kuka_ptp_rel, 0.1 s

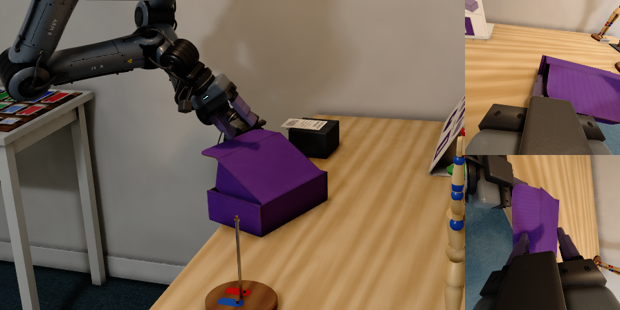R joints -37 6 -55 127 55 -41 -103, 230 -3 194, 57 21 -79, 82 -12 56, 58. L joints -38 19 -35 103 23 8 4, 280 99 105, 89 -28 -35, -30 -95 1, 2. Torso joints 689. Base. Camera 809 -1534 730, -34 87 -35, 94 35 -5

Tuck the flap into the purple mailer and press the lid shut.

R: PTP_REL {A1 0.05, A2 1.72, A3 0.20, A4 0.73, A5 -1.78, A6 -0.33, A7 1.16}
L: PTP_REL {A1 -1.16, A2 -2.58, A3 -0.35, A4 -0.24, A5 2.44, A6 0.56, A7 -1.03}
L: GRIP(0.0)
